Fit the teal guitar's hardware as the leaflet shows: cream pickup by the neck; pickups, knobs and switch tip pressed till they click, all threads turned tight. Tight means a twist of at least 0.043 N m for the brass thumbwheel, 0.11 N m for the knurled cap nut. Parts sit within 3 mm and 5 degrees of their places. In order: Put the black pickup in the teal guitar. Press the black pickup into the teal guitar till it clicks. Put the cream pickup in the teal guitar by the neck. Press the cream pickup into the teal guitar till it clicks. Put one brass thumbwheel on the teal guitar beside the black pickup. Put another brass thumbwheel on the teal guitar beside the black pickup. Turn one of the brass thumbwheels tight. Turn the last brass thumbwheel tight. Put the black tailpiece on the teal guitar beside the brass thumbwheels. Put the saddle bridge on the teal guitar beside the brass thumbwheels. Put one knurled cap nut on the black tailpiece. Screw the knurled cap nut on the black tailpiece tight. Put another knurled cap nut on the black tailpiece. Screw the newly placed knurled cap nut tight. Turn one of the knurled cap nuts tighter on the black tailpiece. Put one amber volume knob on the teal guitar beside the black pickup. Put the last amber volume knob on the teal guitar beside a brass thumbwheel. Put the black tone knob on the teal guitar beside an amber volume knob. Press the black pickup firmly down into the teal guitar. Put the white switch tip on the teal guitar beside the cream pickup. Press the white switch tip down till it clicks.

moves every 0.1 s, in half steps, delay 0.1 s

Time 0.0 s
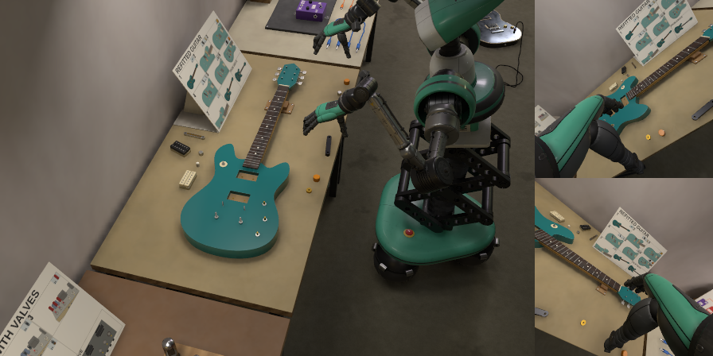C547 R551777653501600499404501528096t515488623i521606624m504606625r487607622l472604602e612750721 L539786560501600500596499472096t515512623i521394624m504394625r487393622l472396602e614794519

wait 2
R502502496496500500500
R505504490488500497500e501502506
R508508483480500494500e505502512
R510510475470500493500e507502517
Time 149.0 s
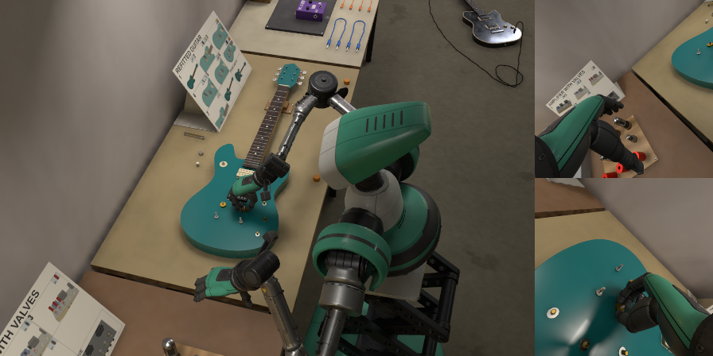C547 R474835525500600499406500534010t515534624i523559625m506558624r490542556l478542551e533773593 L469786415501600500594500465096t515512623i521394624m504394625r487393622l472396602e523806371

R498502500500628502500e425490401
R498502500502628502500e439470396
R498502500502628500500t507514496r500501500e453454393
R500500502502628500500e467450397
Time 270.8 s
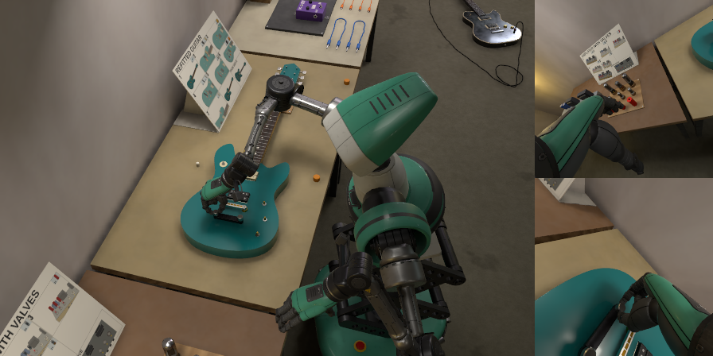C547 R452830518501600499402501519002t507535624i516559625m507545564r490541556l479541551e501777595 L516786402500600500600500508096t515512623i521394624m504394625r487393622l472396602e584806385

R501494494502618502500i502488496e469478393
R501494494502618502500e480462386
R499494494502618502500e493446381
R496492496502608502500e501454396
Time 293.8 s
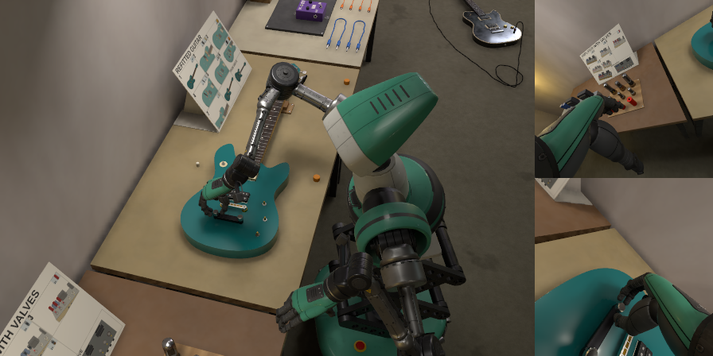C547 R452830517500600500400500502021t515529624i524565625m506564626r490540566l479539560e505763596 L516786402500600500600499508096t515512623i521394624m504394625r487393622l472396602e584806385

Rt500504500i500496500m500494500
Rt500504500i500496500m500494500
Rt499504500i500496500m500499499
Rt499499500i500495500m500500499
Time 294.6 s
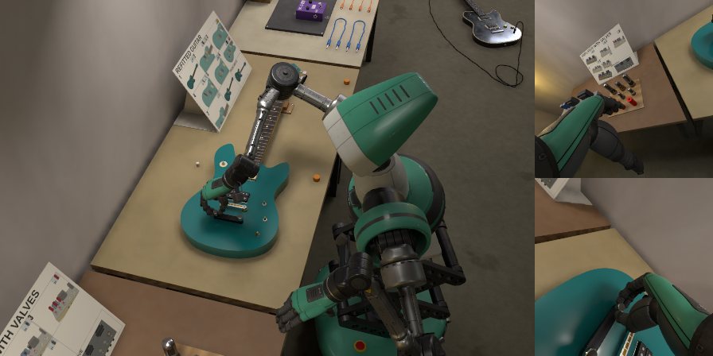C547 R452830517500600500400500502009t515534624i524558625m506557626r490540565l479539559e505763596 L516786402501600500600499508096t515512623i521394624m504394625r487393622l472396602e584806385

R500498500498546500500i498490497r500500497l501500497
R500500498500560500500r500500497
R502500500500562500500l500500497e483492442
R502500500500562500500i499492497r500500497
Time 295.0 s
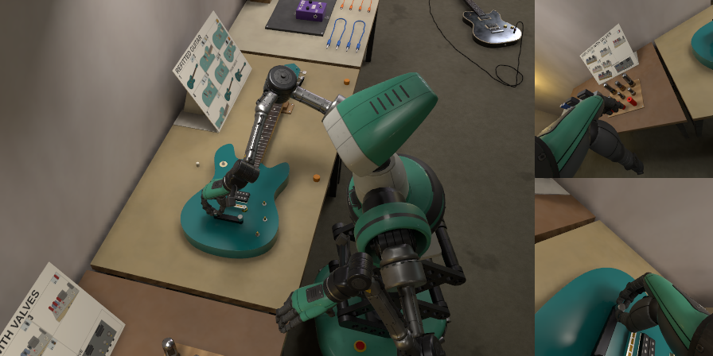C547 R452830517500600500404500527008t514535624i523557625m507558626r491540562l480539556e503763590 L516786402501600500600499508096t515512623i521394624m504394625r487393622l472396602e584806385

R502500500500562502500t506523491i498491496m499485493l500500498
R502500500500562500500t508526489i498490495m499484492r499501497l500501498
R504500500500562500500t510528487i497489495m498482490e489504447
R504500500498562500500t512528487l500501499
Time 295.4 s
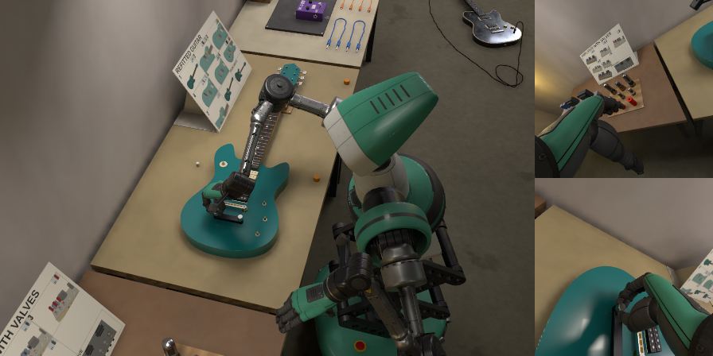C547 R452830517500600500424500565007t509536623i524556624m508558626r491540559l479539553e500763579 L516786402501600500600499508096t515512623i521394624m504394625r487393622l472396602e584806385

R504500500500562500500t514528488m495480490r500501499l500501499
R506500503500562500500t516527488m495479489
R506502501498558500500
R504502498498538500500t517528487r500501499l500501499
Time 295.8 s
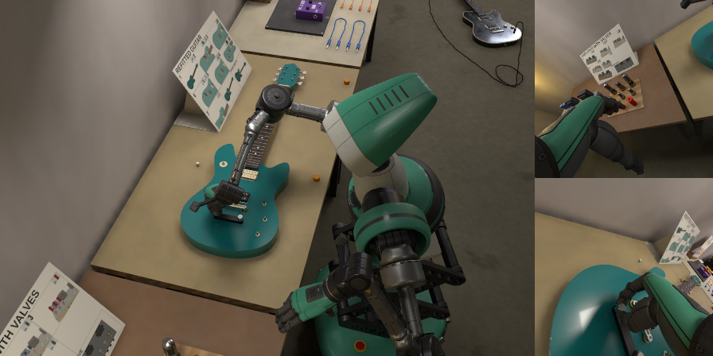C547 R452831517499600500458500591006t508537623i523556624m511559626r490541557l478541552e498766569 L516786402501600500600499508096t515512623i521394624m504394625r487393622l472396602e584806385

R502500498500516500500i497487494m496483490
Rt518527488i497485494m497485491r500502499
hold
Rt516526488i497484493m495483490
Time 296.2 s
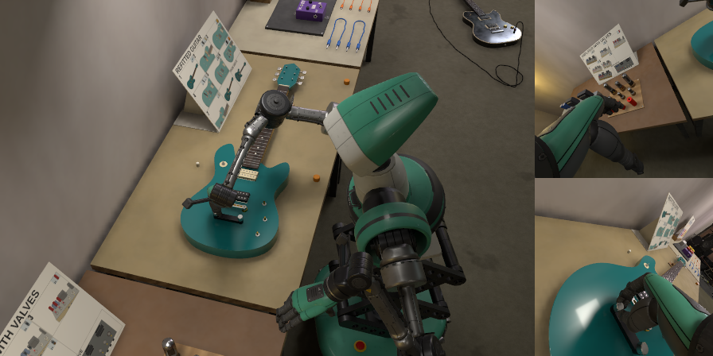C547 R453831518500600500474499597004t511538623i524559625m510555625r490543556l478542551e497768566 L516786402500600500600500508096t515512623i521394624m504394625r487393622l472396602e584806385

Rt508513496i498491497m497493497
Rt498499500i500499500m503508505r500499500
Rt499498500i500499499m504510504
Rt500497500i500500499m502510504
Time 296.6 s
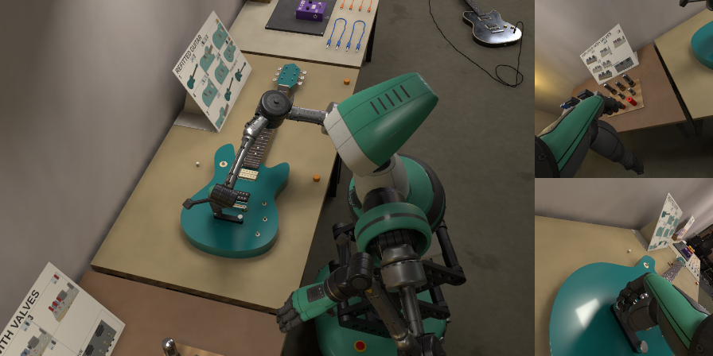C547 R453831517500600501474499597002t511538623i524561626m507548622r490542556l478542551e497768566 L517786402500600500600500508096t515512623i521394624m504394625r487393622l472396602e584806385

Rt500497500i499500499m503510503
Rt500497500i499501499m503511503
Rt502491501i499507500m502518503r500498502l500499503
Rt503488502i499509500m501522504r500499506
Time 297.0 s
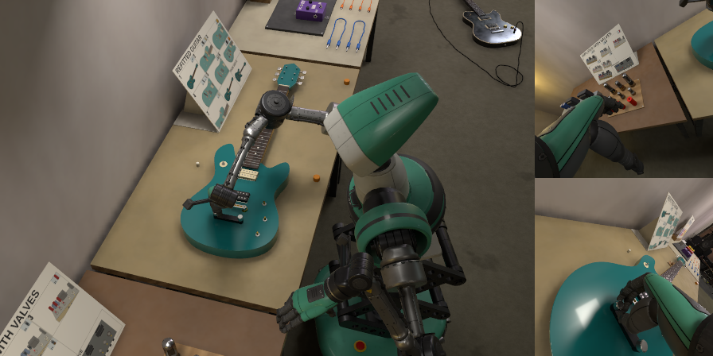C547 R454831517500600500474500597008t511535623i524564625m507550621r490542556l478542551e497768566 L517786402500600500600500508096t515512623i521394624m504394625r487393622l472396602e584806385

Rt503492501i500508500m501524503r500499505l501498506
Rt502496501i500501500m498510501l500499504
Ri501497500m498499500r500500502l500500503
Rt501500500m498495500r500500502l500500502
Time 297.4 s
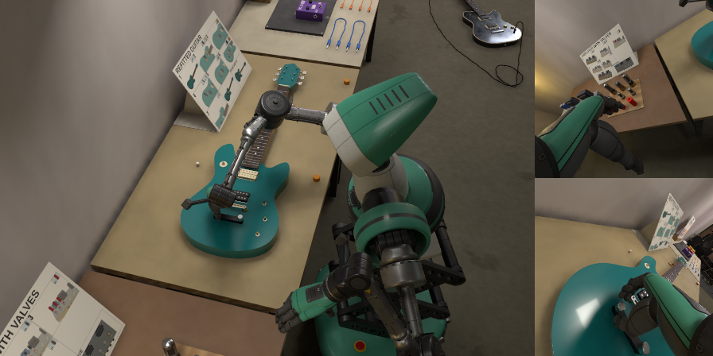C547 R452831517500600500474500597034t514525624i523572625m508575625r490540561l478540556e497768566 L516786402501600500600499508096t515512623i521394624m504394625r487393622l472396602e584806385

R500486500i500498500m499495500
R500464500r500500502e506480501
R502448498500482498500r500500502l501500501e511466511
R508444497500454498500e521446532
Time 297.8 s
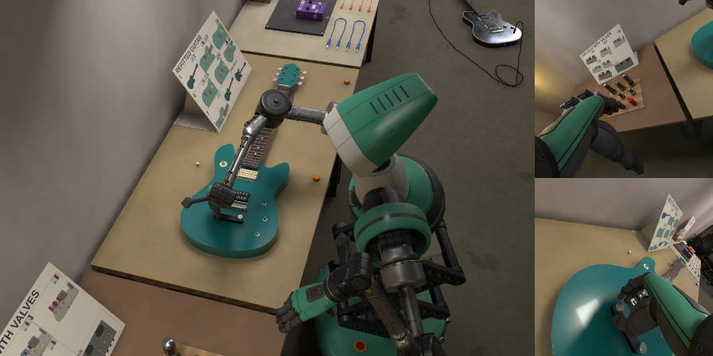C547 R452826517500600500473500596029t515525624i524569625m506569625r491540564l478540558e498764567 L516786402501600500600499508096t515512623i521394624m504394625r487393622l472396602e584806385

R514460497500428500500r500500502e526440546
R516476497500416500500
R516496497502410498500
R514498495500408498500t501506499i500497499m500497499r499500499
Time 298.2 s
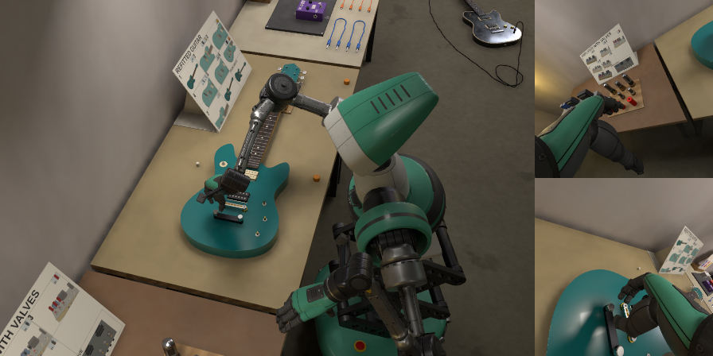C547 R455820516500600500430500572029t515525624i524569625m506569625r491540566l479540559e503756578 L516786402500600501600499508096t515512623i521394624m504394625r487393622l472396602e584806385

R516500495500408498500t500501500i500498500m500498500r499500500e523500584
R518500496500408500500t501504499i500498499m500498499e525506583
R518500496500408500500t501510498i499495499m500495499r500500497l500500498e527514583
R516500495500408498500t500500501i500501500m500499500r501500500l500500501e527524581
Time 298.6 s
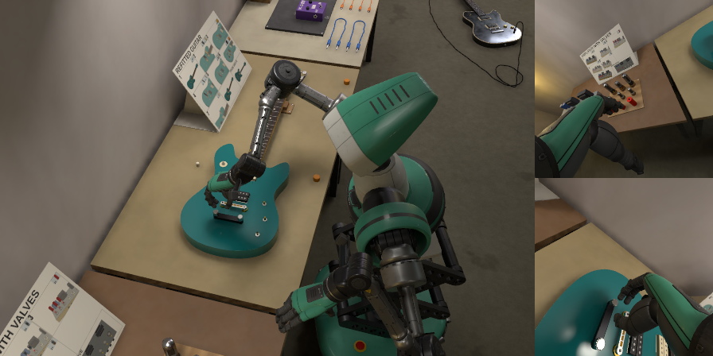C547 R459820515500600500401500515022t515529623i523566625m506566624r490540566l479540559e508757594 L516786402500600501600500508096t515512623i521394624m504394625r487393622l472396602e584806385

R516502497500408498500t500503499i500499500m500498499r500500499l500500499e526532573
R516502497500408498500t499494501i501502501m500503501r500500502l500500501e524534564
R516500497498408498500m500502501e521538556
R516502495498408498500e513540539
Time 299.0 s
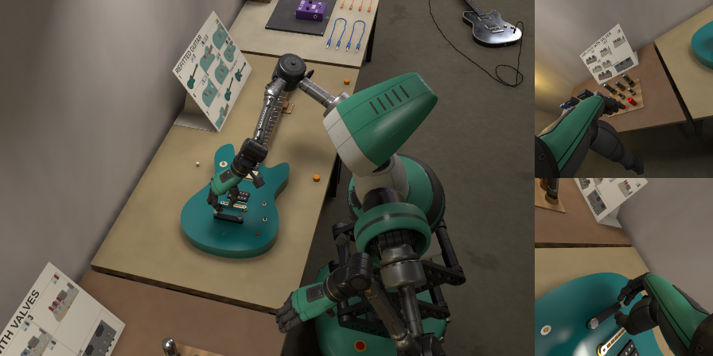C547 R462820514499600501412500453021t515530623i524566625m506565625r490540565l478540559e512763607 L516786402500600500600500508096t515512623i521394624m504394625r487393622l472396602e584806385

R516502495500408498500e506540527
R514502495500408496500e495538512
R514500495500408496500
R516502495498408496500
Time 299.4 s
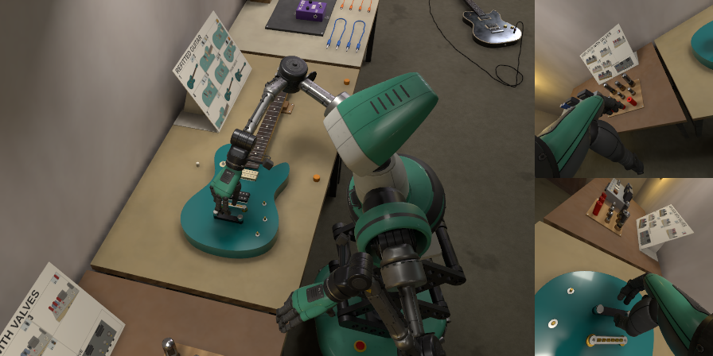C547 R465819513499600501457500410024t515528624i524566625m506566625r490540566l478540559e512771610 L516786402500600500600500508096t515512623i521394624m504394625r487393622l472396602e584806385

R519502494498408496500
R517502493500408496500
R517500493500406498500e463522446
R519502494500406498500e463514438
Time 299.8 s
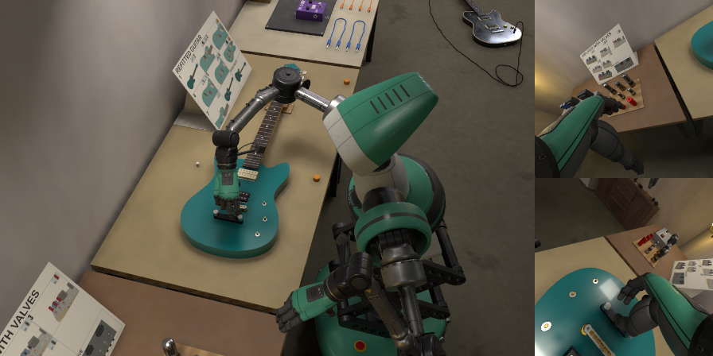C547 R468819513499600500511500401024t515528624i524566625m506566625r490540566l478540559e507777606 L516786402500600500600500508096t515512623i521394624m504394625r487393622l472396602e584806385

R518502496500412498500
R516508495502424496500
R510514497502444498500
R506522499500466498500
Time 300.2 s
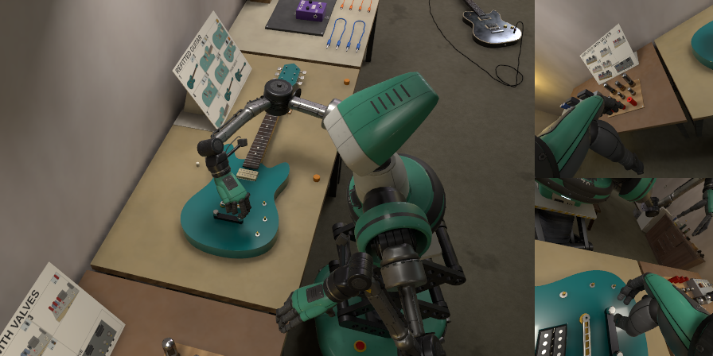C547 R471820512499600500566500424024t515528624i524566625m506566625r490540566l478540559e501780594 L516786402500600500600500508096t515512623i521394624m504394625r487393622l472396602e584806385

R502522500500486500500
R502514500
hold
hold
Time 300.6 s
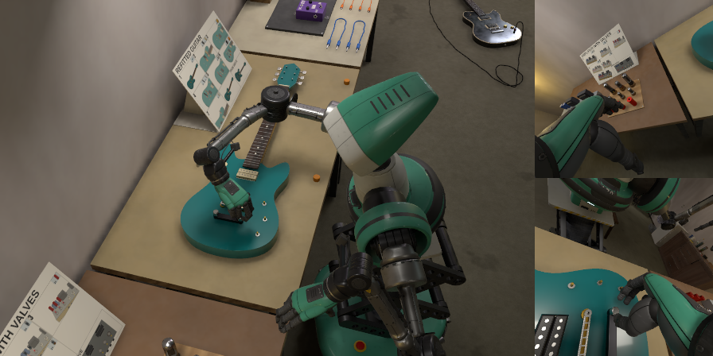C547 R472824511500600500576500435024t515528624i524566625m506566625r490540566l478540559e499782591 L516786402501600500600499508096t515512623i521394624m504394625r487393622l472396602e584806385

hold
R498506502
R498510502
R500514502500502500500
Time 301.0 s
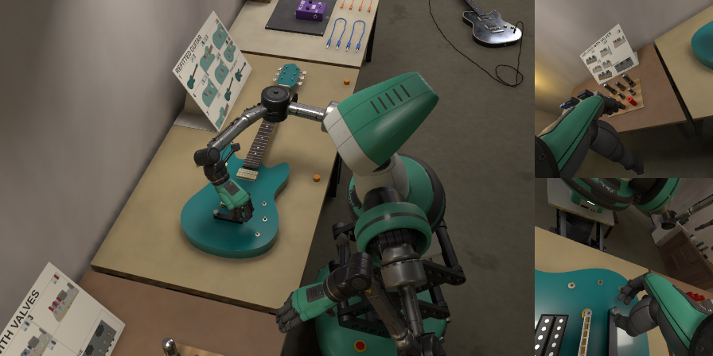C547 R472825512500600500576500435024t515528624i524566625m506566625r490540566l478540559e499783591 L516786402500600500600499508096t515512623i521394624m504394625r487393622l472396602e584806385

R500514502e502498504
R500514502500502500500
R500512502500504500500
R500514502
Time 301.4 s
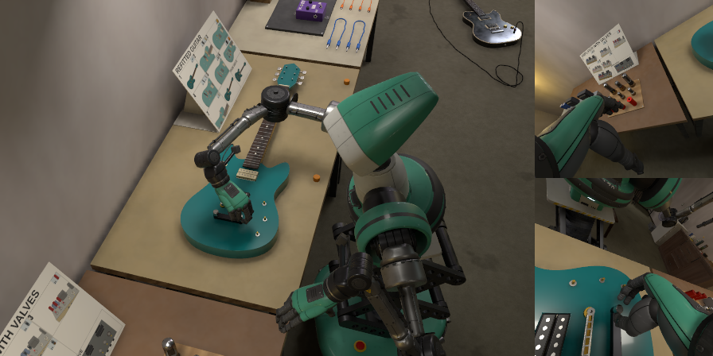C547 R472828512500600500575500434024t515528624i524566625m506566625r490540566l478540559e499783591 L516786402500600500600499508096t515512623i521394624m504394625r487393622l472396602e584806385

R498514502t500502500i500498500m500498500
Rt500504500i500495500m500495500
R500502500500498500500
R502502500500496500500t500504500i500495500m500495500
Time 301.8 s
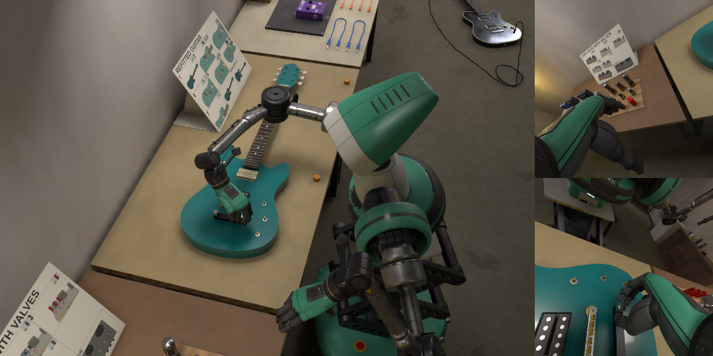C547 R471830512500600500575500433018t515530624i524562625m506562625r490540566l478540559e499784592 L516786402500600500600500508096t515512623i521394624m504394625r487393622l472396602e584806385

R502502500500494500500t500504500i500495500m500495500
R500502500500498500500i500495500m500495500
R500502500500508500500t500504500m500500499
R500502500500548500500t500505500m500501500
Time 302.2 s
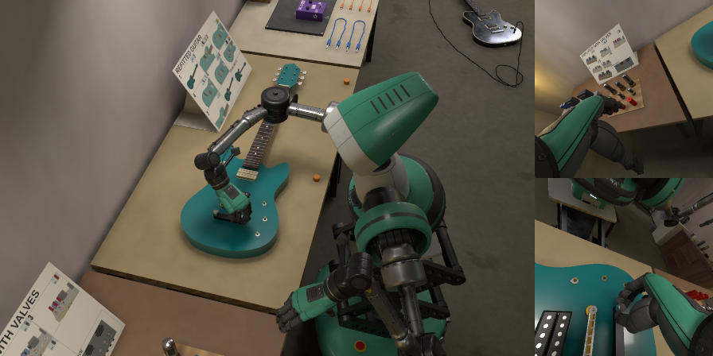C547 R472830512499600500575500434012t515532625i524557626m506559626r490540566l478540559e499784592 L516786402500600500600500508096t515512623i521394624m504394625r487393622l472396602e584806385

R500502500500588500500t501503499i499498499m500497499e534490573
R500502502498612500500t502508497i499496498m500494498r500500498l501500499
R500502502498616502500t503511496i498493497m500492497r500500497l501500497e547470577
R498500502498610502500t503512496r500500497
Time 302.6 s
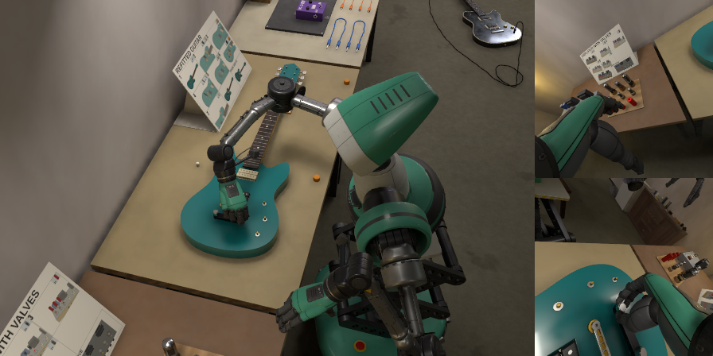C547 R472830512500600501517501401009t514534624i524556625m507559626r490540565l479540558e507781606 L516786402500600500600499508096t515512623i521394624m504394625r487393622l472396602e584806385

R498498502498602502500t503511497r500500497l500500498
R498498502498596502500r500500497l500500498e528452525
R498498502498594502500r500500497l500500498
R498498502498592502500i499495499r500500497l501501498
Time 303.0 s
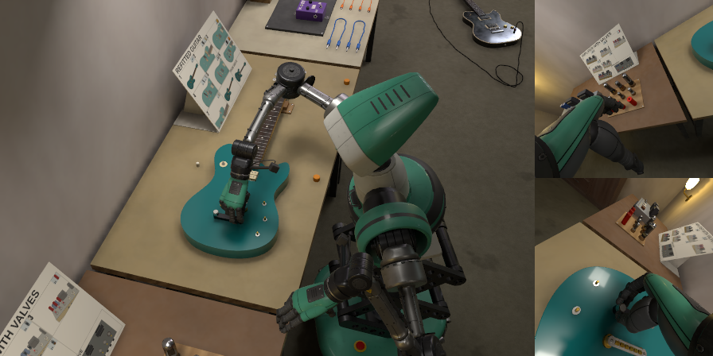C547 R472830512501600500459500409009t514534624i524556625m507560626r490540561l479540555e512775611 L516786402500600500600500508096t515512623i521394624m504394625r487393622l472396602e584806385

R498498502500596502500e492478481 Le502500500
R498498504502600502500t504512497i499496499r500501497l500501498
R496498504502608502500t503512496i499496498l500500498
R495498506502614502500e461468416
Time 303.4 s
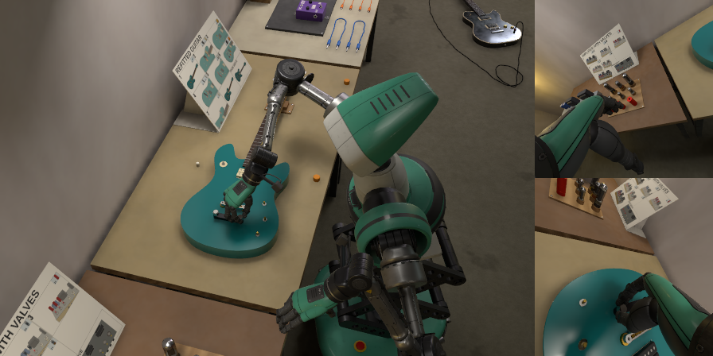C547 R472830511501600499408500461010t514534624i523553624m510565628r490541558l479541552e509768605 L517786401500600501600500508096t515512623i521394624m504394625r487393622l472396602e584806385

R493498509502620502500r500501499l500501499
R495498514502620502500t501510497i500499500m496485494l500501499e465472394
R499498516502620500500t500506498r499501499e467488393
R505498516504620498500r499501499e473490395
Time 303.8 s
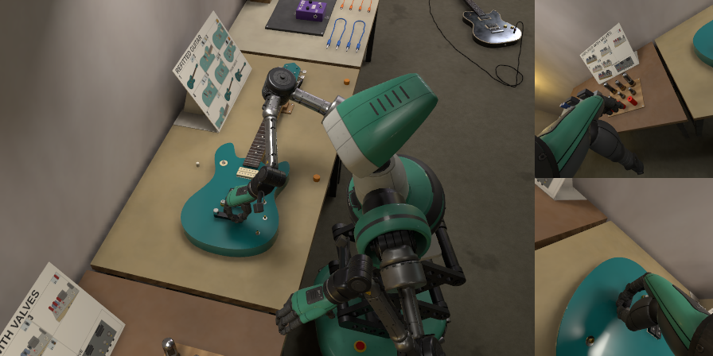C547 R471830510500600497404500529000t516542621i523552624m510563628r490541557l478542551e503764590 L516786401501600501600499508096t515512623i521394624m504394625r487393622l472396602e584806385

R507498515504620498500m497490495r499501499e492472391
R507498507502618500500i499497499r500502499e503460394
R510498501504586500500t500503499e505476426
R512498499502542498500r500501500e501494464
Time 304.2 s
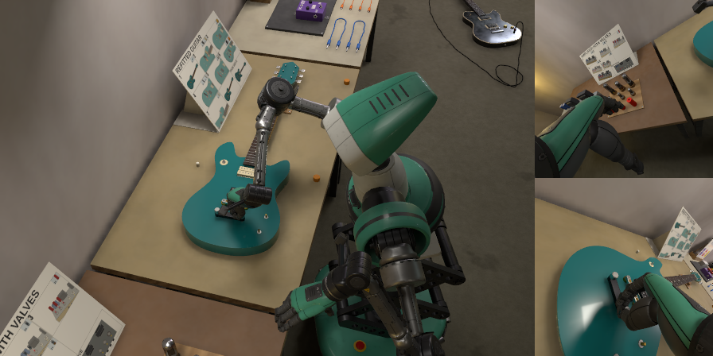C547 R470830512499600499459500591000t516543621i523552624m508560626r490543556l478542551e501758568 L516786402501600500600499508096t515512623i521394624m504394625r487393622l472396602e584806385

Rm498490496
hold
hold
Ri500498499
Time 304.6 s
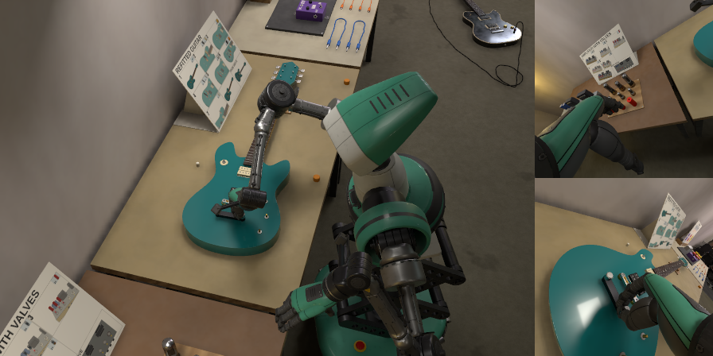C547 R470830513499600500463500593000t516542621i523552624m507561627r490543556l478542551e501758567 L516786402501600500600499508096t515512623i521394624m504394625r487393622l472396602e584806385

R508498497500496498500t500498501i500503501m499494497r500498502l500499501
R508498497500492498500t500489502i501510501m499501498r500496505l501499503
R508498497500484498500t499485503i501513502m499505499r500499506l501498507
R508500499500446498500i501511501m499504499r500499505l501498507
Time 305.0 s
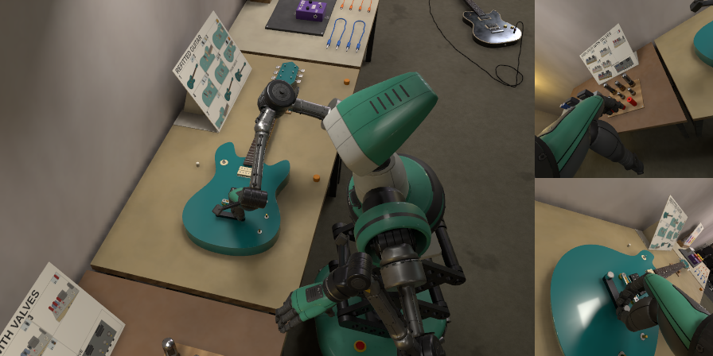C547 R471830512499600500460500592010t516536623i523558625m507564626r490540559l479540553e501758567 L516786402501600500600499508096t515512623i521394624m504394625r487393622l472396602e585806385

R508500501500402498500m500502499e514480564
R506500503502376498500t500498500i500502500r500500502l500500502e522480594
R504498502502372498500r500500502
R502500502502372498500r500500502e530510617
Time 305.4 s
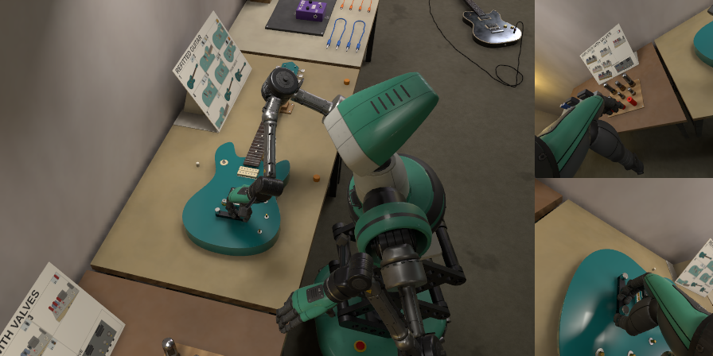C547 R472830512500600500412500548024t515528624i524567626m506567625r490540564l479539559e503755578 L516786402500600501600499508096t515512623i521394624m504394625r487393622l472396602e585806385

R500500502500372498500m500499500r500500502
R500500502500374498500e540532612
R502502502500378498500e540530592
R500500502498390500500e534522565
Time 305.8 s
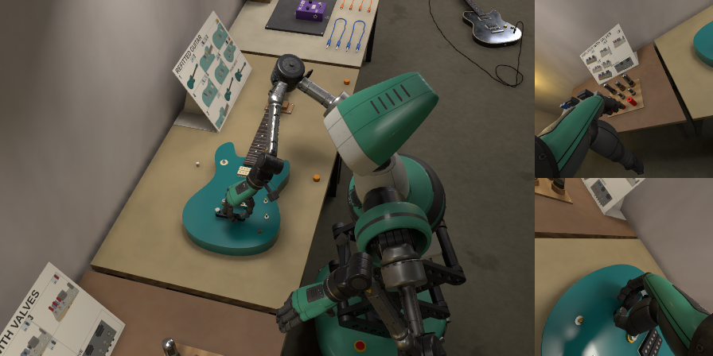C547 R472830512501600501407501463024t515527624i524567626m506566625r490540566l479539559e510759600 L516786402500600500600499508096t515512623i521394624m504394625r487393622l472396602e585806385

R498500502498404500500
R496500502498412500500
R498500500498414498500e492556519
R496500500498414498500t499502500e481584510
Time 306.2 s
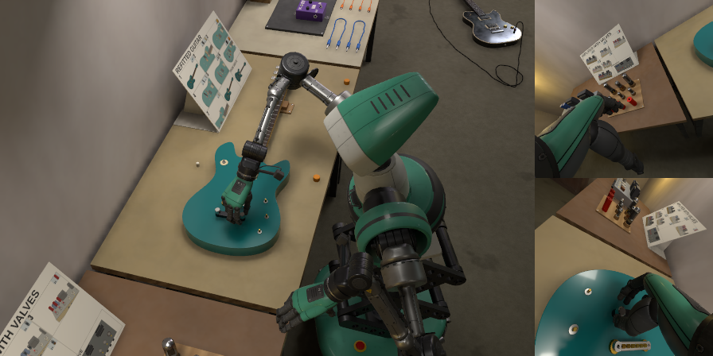C547 R473830512499600501450501414026t516526625i524567626m506566625r490540566l479539559e514764610 L516786402500600500600500508096t515512623i521394624m504394625r487393622l472396602e584806385

R498502498498412498500e472598498
R498500500500400496500e462588471
R500502498500384496500i500497499m500498500
R500498496500372496500i500494499m500495500
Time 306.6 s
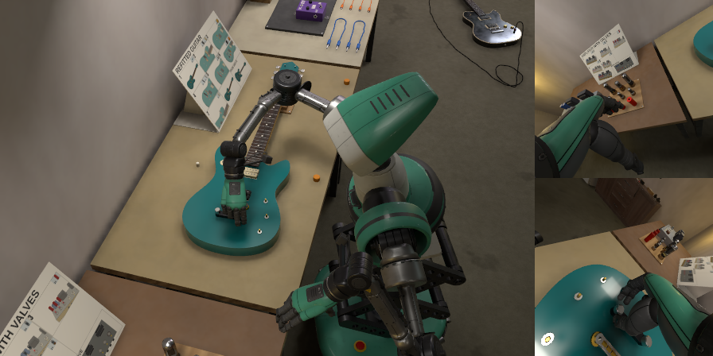C547 R472830513499600501523501403024t515527625i524566625m506566625r490540566l479539559e507783606 L516786402500600500600500508096t515512623i521394624m504394625r487393622l472396602e584806385

R502500496500374496500i500495500e448522403
R500500496498412496500t498501499i500496500m500495500
R498500496498458496500t495502499i500496500m500495500
R498500496500486498500i500495500
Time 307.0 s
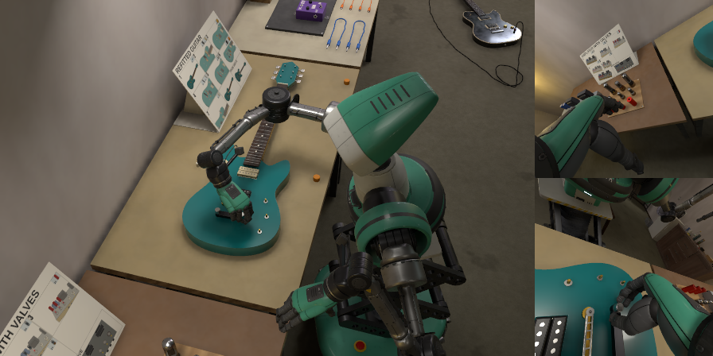C547 R472830513500600500574500433020t523525625i524560625m506559625r490540566l479539559e500786593 L516786402500600500600500508096t515512623i521394624m504394625r487393622l472396602e584806385

R500498496500498500500t492507499i499499500m500499499r500500499
R499500494500536500500t493514497i499497498m499498498r500500497l500500498
R497500494498582502500t494521494i498494497m499495497e530490567
R498500496498610502500t495523493i499492497m500494497r500500497l501500497
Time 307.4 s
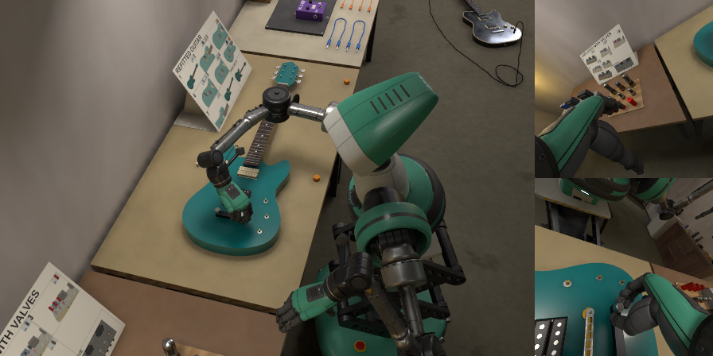C547 R472830513500600501564501423017t522526625i524559625m506556624r490540564l479539558e500786594 L516786402500600500600499508096t515512623i521394624m504394625r487393622l472396602e584806385

R500498496496616502500m500496498r500500497
R501496494496610502500i499494498r500500497l501501498e545468562
R501496494496604502500t501518495i498493498m500498500r500500497l500500498
R501496494496598502500t505518495i498493498r500500497l500500498
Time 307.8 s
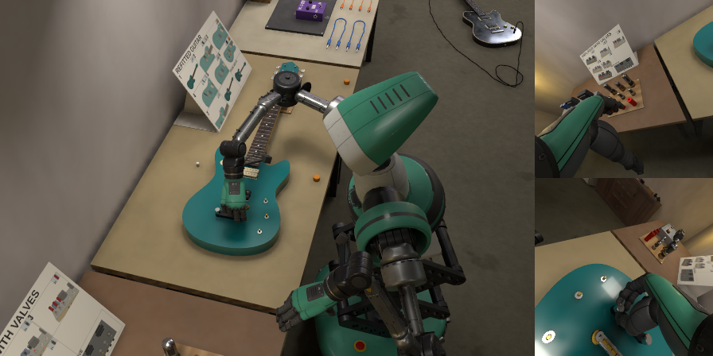C547 R472830513499600501484501401007t513532623i523556624m506551621r490540560l479540555e511780611 L516786402500600500600500508096t515512623i521394624m504394625r487393622l472396602e585806385

R503496492496596500500t507518494l500500498
R503496492498596500500t509519494r500501498l500501498
R503496490498600502500t511519494r500501498l500501498
R503494490498604504500t513519494
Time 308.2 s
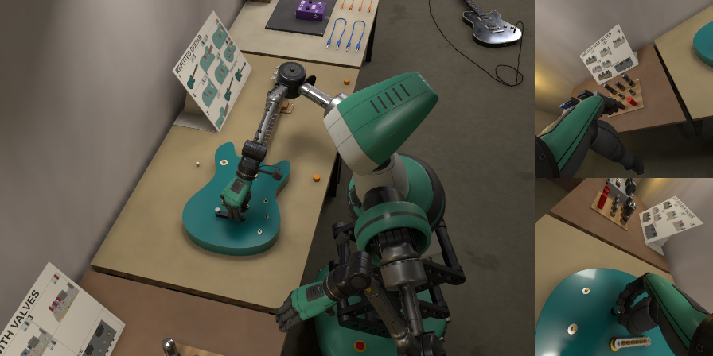C547 R472831514501600501427501432005t509533623i523554624m506551622r490541558l479540552e512774612 L516786402501600500600499508096t515512623i521394624m504394625r487393622l472396602e585806385

R503494488498610504500t515518494m500498499r500501499l500501499e462472436
R503494488498616502500t517518494l500501499e452470409
R503492486498618502500t509515495m500499499r499501499e449474393
R501492484500618502500r499501499e452482385
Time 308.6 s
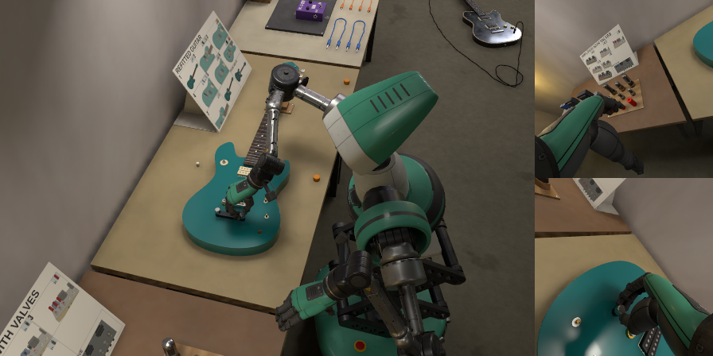C547 R472831514501600500400501492004t505535622i523554624m506553623r490542557l478541551e507771603 L516786403501600500600499508096t515512623i521394624m504394625r487393622l472396602e584806385

R501494486500620502500t513516496i499493498m499494498r499502499e462478382
R503494488500620502500t515515497m499492498e479454376
R503494490500620502500m499490497e501430378
R499496488500616502500e504452392
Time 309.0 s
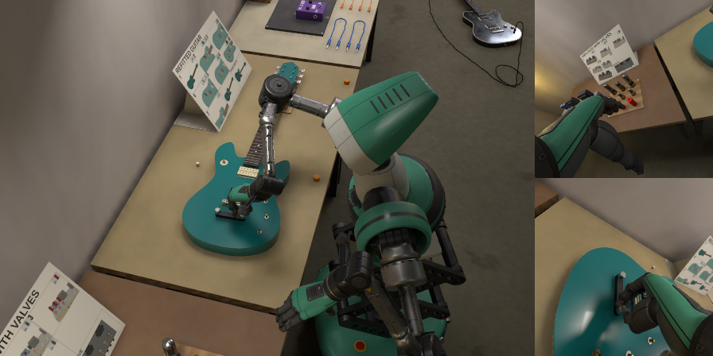C547 R472831514500600499432500573000t500541620i523551624m506557625r489543556l478542551e500762576 L516786402500600500600500508096t515512623i521394624m504394625r487393622l472396602e584806385

R499496488500582500500t516508500m500490497e500484428
R499498490500540500500t516505500i499498499m500489496
Rt515503501i499499500m499487495
Rt514500502i499499500m498488495
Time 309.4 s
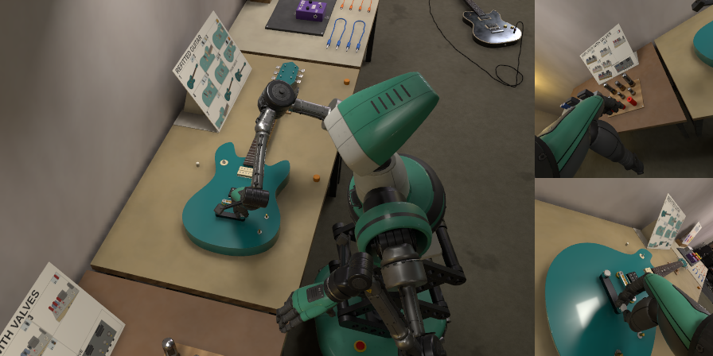C547 R472830513499600500463500593001t501541620i523552624m508562628r489543556l478542551e500759568 L516786402500600500600499508096t515512623i521394624m504394625r487393622l472396602e585806385

Ri500499500m498489496
Rt502504499i500499500m500493498
R503502494500498498500t493503498i500501500m501499500
R503502494500496498500t492501498m501501500
